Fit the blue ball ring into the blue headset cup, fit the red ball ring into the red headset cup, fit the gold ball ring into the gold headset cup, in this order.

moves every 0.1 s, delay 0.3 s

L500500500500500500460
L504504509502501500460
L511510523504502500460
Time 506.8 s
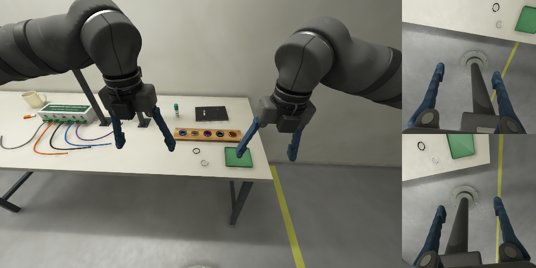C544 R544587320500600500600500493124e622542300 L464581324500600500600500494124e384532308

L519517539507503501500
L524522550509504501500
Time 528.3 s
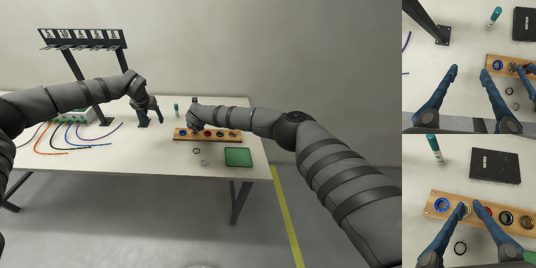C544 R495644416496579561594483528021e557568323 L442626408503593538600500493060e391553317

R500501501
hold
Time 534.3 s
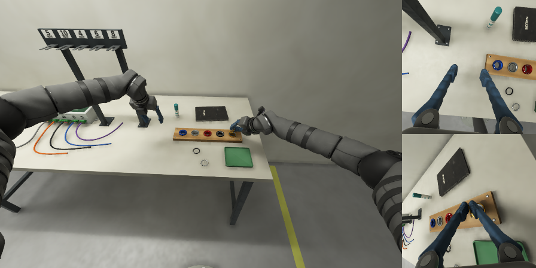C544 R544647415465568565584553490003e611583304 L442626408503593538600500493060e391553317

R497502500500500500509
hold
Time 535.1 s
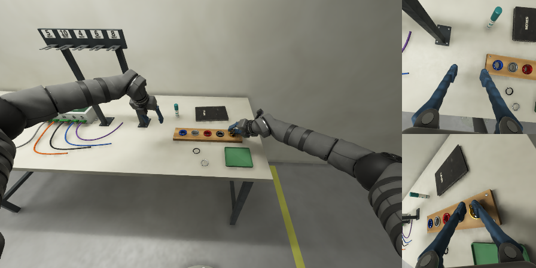C544 R543649415465568565584553490015e610584304 L442626408503593538600500493060e391553317

R498501499499500492500
R497503498498500485500
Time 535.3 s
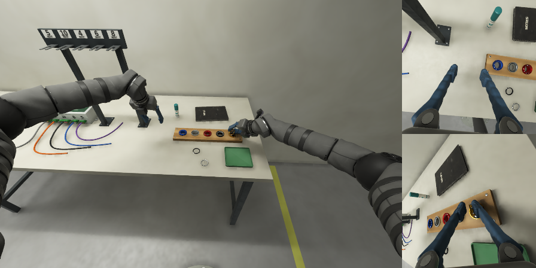C544 R543649415465568565584553490015e610584304 L442626408503593538600500493060e390553317

R497503498497500479500
R501503499497501477500
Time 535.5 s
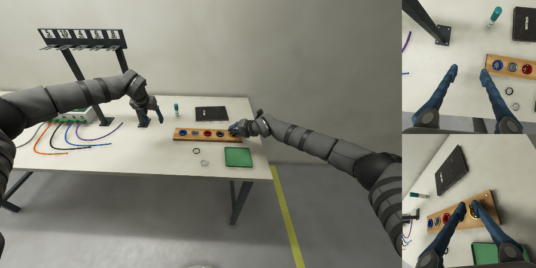C544 R544649415466568565585551490015e610584305 L442626408503593538600500493060e390553317

R505502499497501476500
R506502498497500476500
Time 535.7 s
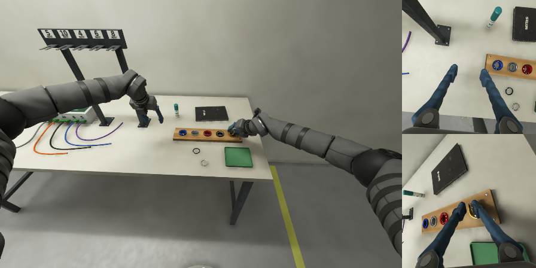C544 R542650414474573564591541490015e607581308 L442626408503593538600500493060e390553317

R508502498497500477500
R510503499497500477500
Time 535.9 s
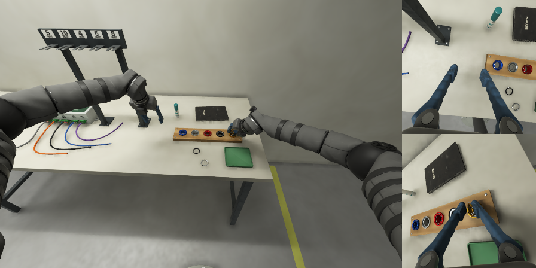C544 R543650414485577563595528489015e603578311 L442626408503593538600500493060e391553317

R509502499497501481500
R508501499498501485500
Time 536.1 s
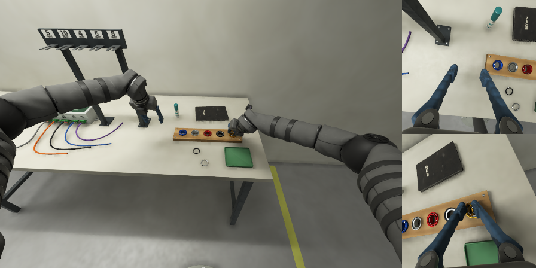C544 R545650414496579561598514489015e600574313 L442626408503593538600500493060e391553317

R507501499499501491500
R507499499499500495500
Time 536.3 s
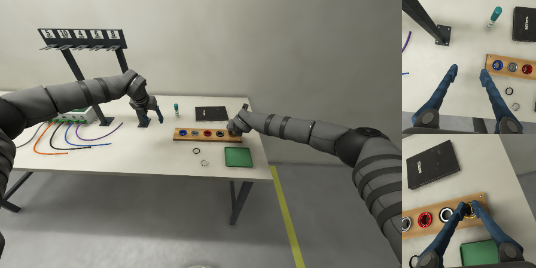C544 R546651414506580560599501489015e595572316 L442626408503593538600500493060e391553317

R505492500499500496500
R504481501499500497540
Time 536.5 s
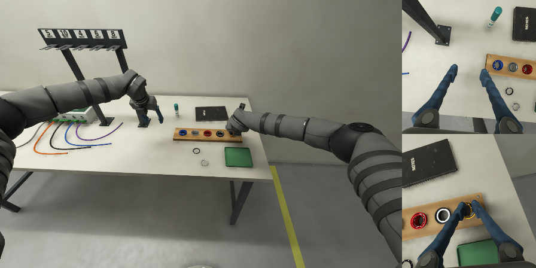C544 R548651413512580559599495488015e593570317 L442626408503593538600500493060e391553317

R503468498495499499540
R504458493490499503540
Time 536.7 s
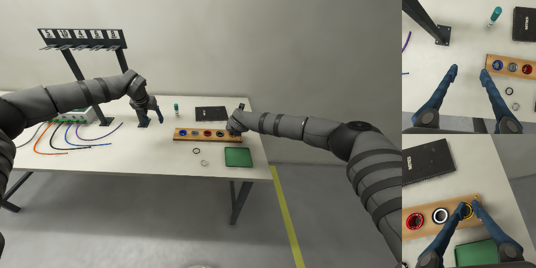C544 R549650413513580559599492488015e593570317 L442626408503593538600500493060e391553317

R506453484486498506540
R509454476485498508540
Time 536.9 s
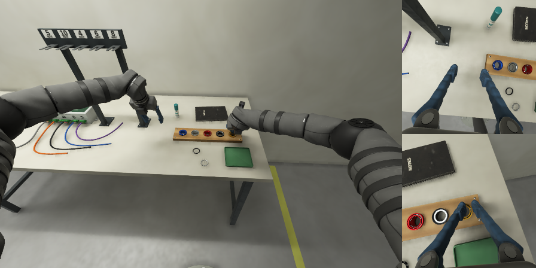C544 R549646413514580558599491489015e593566318 L442626408503593538600500493060e390553317

R511461471485497508536e527476488
R512470471487498507500
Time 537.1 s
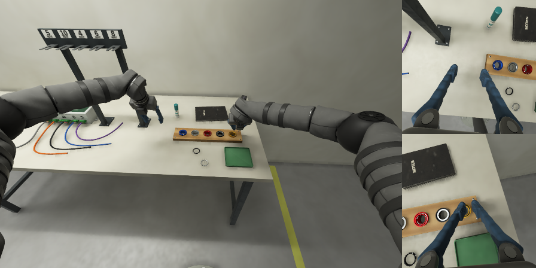C544 R550638411511585552599493490024e596560317 L442626408503593538600500493060e390553317

R508482479491498505500
hold
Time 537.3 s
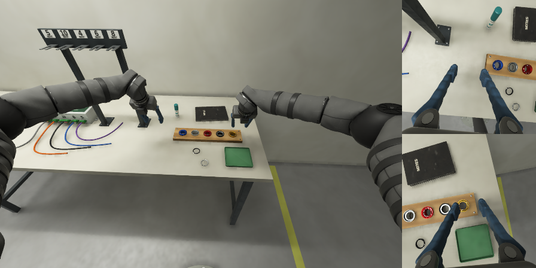C544 R552630407507589545600497492055e601555315 L442626408503593538600500493060e391553317

hold
hold
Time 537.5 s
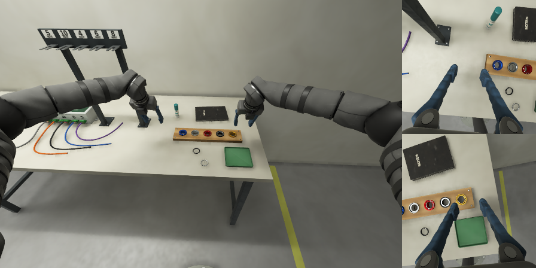C544 R554626402503592539600500493060e605553313 L442626408503592538600500493060e390553317

hold
hold
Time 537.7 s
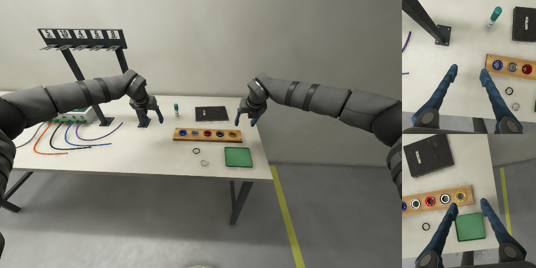C544 R554626401502592538600500494060e605553313 L442626408503593538600500493060e390553317

hold
hold
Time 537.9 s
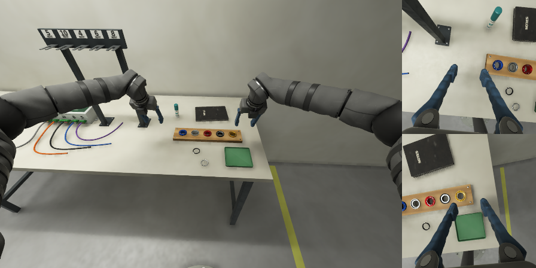C544 R554626401502593538600500494060e605553313 L442626408503593538600500493060e390553317

hold
hold
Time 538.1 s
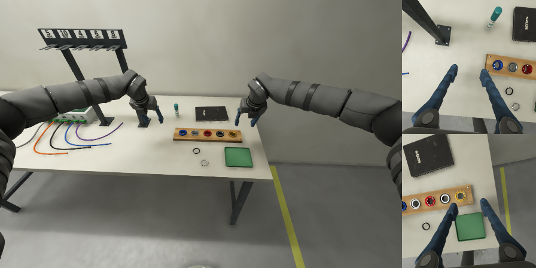C544 R554626401502593538600500494060e605553313 L442626408503593538600500493060e390553317

hold
hold
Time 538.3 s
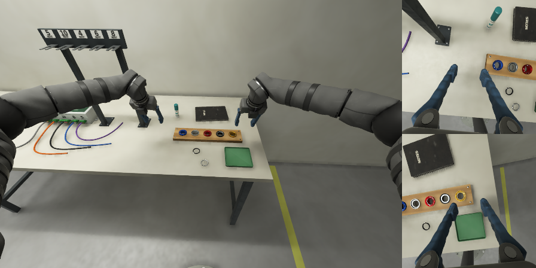C544 R554626401502593538600500494060e605553313 L442626408503593538600500493060e390553317

hold
hold
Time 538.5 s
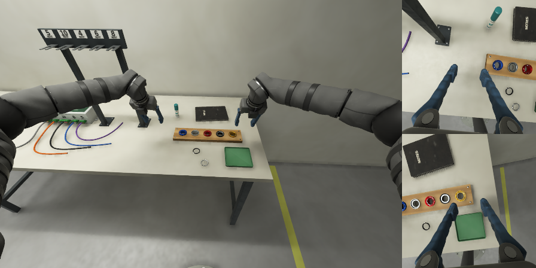C544 R554626401502593538600500494060e605553313 L442626408503593538600500493060e390553317

done
